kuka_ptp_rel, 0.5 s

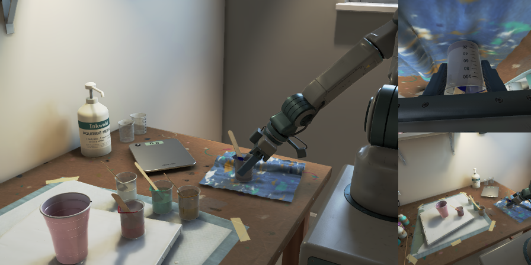R joints 92 65 55 131 50 -14 -130, 449 -216 39, 59 17 -79, -27 96 1, 52. Torso joints 524. Camera 36 798 562, 45 -82 -36, -88 -48 0

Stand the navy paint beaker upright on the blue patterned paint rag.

PTP_REL {A1 -0.07, A2 0.42, A3 -0.23, A4 -0.17, A5 -0.65, A6 -0.11, A7 0.29}
GRIP(49.9)
